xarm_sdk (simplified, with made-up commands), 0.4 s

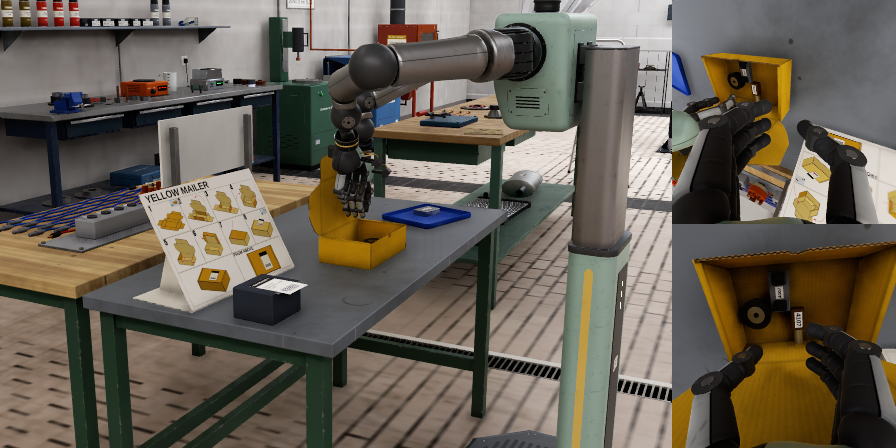R 567 -6 131, 0 0 -100, -3 100 0, 50, tips 0 -34 144, 23 33 146, 0 33 147, -23 33 146. L 489 210 226, 17 -37 -91, 3 93 -37, 30, tips 0 25 145, 23 -22 146, 0 -23 147, -23 -23 147. Base. Camera -503 2035 661, 48 -85 -24, -87 -49 0
right.set_servo_cartesian([566.8, -6.5, 130.7, 179.9, -0.1, -178.0])
right.set_gripper_position(334)
right.move_thumb(0.0, -34.1, 144.5)
right.move_index(23.0, 33.1, 146.2)
right.move_middle(0.0, 33.2, 146.7)
right.move_ring(-23.0, 33.4, 146.4)
left.set_servo_cartesian([488.5, 210.4, 226.3, -157.8, 9.6, -178.2])
left.set_gripper_position(199)
left.move_thumb(0.0, 24.7, 145.1)
left.move_index(23.0, -22.4, 146.3)
left.move_middle(0.0, -22.6, 146.5)
left.move_ring(-23.0, -22.7, 146.6)
base.move(0.0, 0.0, 0.0)

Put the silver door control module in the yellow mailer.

right.set_servo_cartesian([554.5, -78.1, 134.4, 180.0, -0.1, -173.8])
right.set_gripper_position(502)
right.move_thumb(0.0, -47.1, 144.5)
right.move_index(23.0, 45.1, 146.2)
right.move_middle(0.0, 45.2, 146.7)
right.move_ring(-23.0, 45.4, 146.4)
left.set_servo_cartesian([488.8, 209.3, 226.4, -157.9, 9.6, -178.2])
left.move_thumb(0.0, 24.7, 144.8)
left.move_index(23.0, -22.1, 146.0)
left.move_middle(0.0, -22.3, 146.9)
left.move_ring(-23.0, -22.8, 146.5)
base.move(-0.1, 0.1, 0.0)
